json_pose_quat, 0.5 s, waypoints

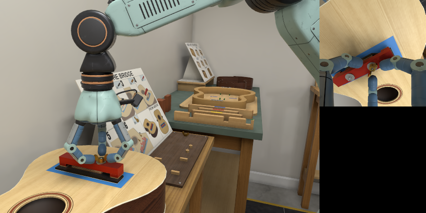R 498 223 120, -1 0 -100, -49 87 0, 33, tips 0 -29 134, 19 11 131, -19 11 131. Base. Camera 225 628 354, 33 -91 -24, -94 -35 2
{"arm": {"position": [0.498, 0.223, 0.120], "rotation": [0.002, 0.254, -0.967, -0.001], "gripper": 0.033, "thumb": [0.000, -0.029, 0.134], "index": [0.019, 0.011, 0.131], "middle": [-0.019, 0.011, 0.131]}, "base": [0.000, 0.000, 0.000]}

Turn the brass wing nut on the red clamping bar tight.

{"arm": {"position": [0.498, 0.223, 0.118], "rotation": [0.002, 0.259, -0.966, -0.001], "gripper": 0.024, "thumb": [0.000, -0.019, 0.133], "index": [0.017, 0.009, 0.133], "middle": [-0.017, 0.009, 0.132]}}
